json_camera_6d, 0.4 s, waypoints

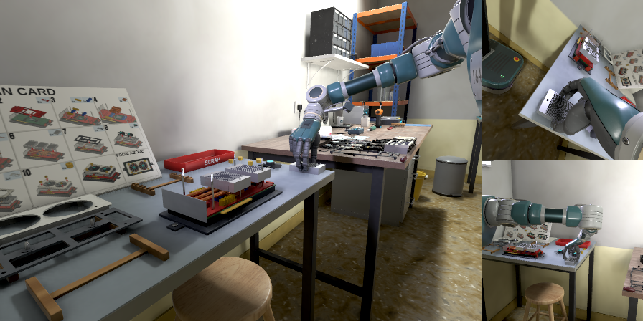R 207 11 807, 3 98 21, -62 18 -76, 52, tips 15 13 125, 24 81 125, 6 81 125, -10 40 65, -21 39 59. Base. Camera 213, -3 -98 -22
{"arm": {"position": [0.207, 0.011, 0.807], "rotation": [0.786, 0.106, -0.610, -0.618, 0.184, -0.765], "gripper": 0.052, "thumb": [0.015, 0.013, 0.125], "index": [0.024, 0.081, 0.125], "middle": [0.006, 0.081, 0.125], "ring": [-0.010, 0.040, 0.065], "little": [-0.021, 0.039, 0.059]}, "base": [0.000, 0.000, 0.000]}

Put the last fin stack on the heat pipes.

{"arm": {"position": [0.205, -0.022, 0.798], "rotation": [0.786, 0.106, -0.610, -0.618, 0.184, -0.765], "gripper": 0.036, "thumb": [0.016, 0.032, 0.122], "index": [0.023, 0.071, 0.124], "middle": [0.007, 0.070, 0.123], "ring": [-0.010, 0.040, 0.061], "little": [-0.020, 0.040, 0.055]}, "base": [0.000, 0.000, 0.000]}
